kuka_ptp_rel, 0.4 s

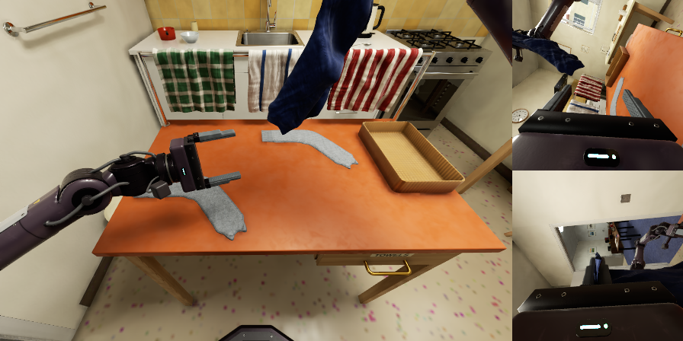R joints 111 32 -80 48 31 90 -121, 541 -101 1437, -31 95 0, 0 0 -100, 4. L joints 27 66 -34 124 -18 23 172, 472 54 1053, 30 -95 -1, -24 -7 -97, 97. Torso joints 643. Base. Head 0 46. Camera 136 1 1355, 69 0 -72, 0 -100 0

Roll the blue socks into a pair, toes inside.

R: PTP_REL {A1 0.15, A2 -0.50, A3 0.49, A4 -1.11, A5 -0.46, A6 0.69, A7 -0.01}
R: GRIP(0.1)
L: PTP_REL {A1 -13.41, A2 -23.21, A3 26.29, A4 -2.02, A5 -29.87, A6 -5.66, A7 0.51}
L: GRIP(99.8)
SET_torso({t1 -1.0})
